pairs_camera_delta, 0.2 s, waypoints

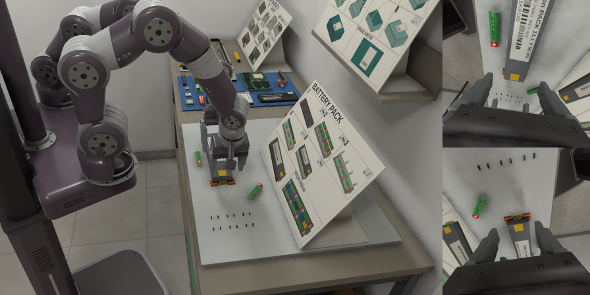R 15 54 1035, -8 62 78, -98 8 -16, 70. L -1 -4 1104, 2 95 31, 98 -7 16, 88. Base. Camera 781, 4 -79 -61

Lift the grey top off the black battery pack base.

R: position x=+0 y=+16 z=+12 rotation rx=+0.0 ry=+0.1 rz=+0.0 | L: position x=+0 y=+16 z=+13 | base forward=+0 left=+0 turn_left=+0.0
